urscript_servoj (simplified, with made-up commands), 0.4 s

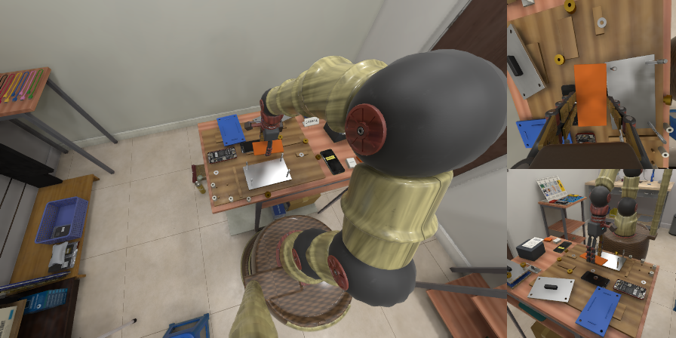R joints -3 -7 29 113 -2 38 98, 488 22 101, 13 -1 -99, -99 6 -14, 63. Torso joints 108. Camera 38 179 761, 46 -10 -88, -21 -98 0
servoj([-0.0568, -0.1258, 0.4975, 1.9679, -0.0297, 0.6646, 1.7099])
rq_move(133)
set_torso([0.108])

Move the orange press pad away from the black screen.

servoj([0.1312, -0.2079, 0.4589, 2.0267, -0.0133, 0.8037, 1.4421])
rq_move(142)
